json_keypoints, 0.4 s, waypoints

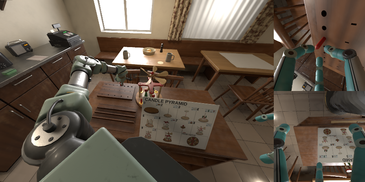R 402 -205 391, 0 0 -100, 0 100 0, 142, tips 0 -82 147, 71 41 147, -71 41 147. L 543 647 101, 27 49 -83, -39 -73 -56, 28, tips 0 22 147, 19 -11 146, -19 -11 147. Base. Head 40 44. Camera 89 54 668, 55 46 -69, 64 -77 0
{"right": {"points": [402.4, -204.5, 510.9, 402.2, -285.7, 390.9, 402.1, -123.6, 390.8], "thumb": [0.0, -81.8, 146.7], "index": [70.7, 40.8, 146.7], "middle": [-70.7, 40.8, 146.7]}, "left": {"points": [510.8, 587.6, 200.4, 533.4, 629.2, 87.6, 552.3, 664.3, 114.5], "thumb": [0.0, 21.6, 146.7], "index": [19.5, -10.8, 146.5], "middle": [-19.5, -10.9, 147.1]}, "base": [0.0, 0.0, 0.000], "head": [0.696, 0.762]}

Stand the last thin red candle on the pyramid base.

{"right": {"points": [402.5, -204.5, 510.9, 402.2, -285.4, 390.8, 402.2, -123.3, 391.0]}, "left": {"points": [523.4, 608.8, 162.6, 546.0, 650.4, 49.8, 565.0, 685.5, 76.7], "index": [19.5, -10.7, 146.5], "middle": [-19.4, -10.7, 147.1]}, "base": [0.1, -0.1, 0.000]}
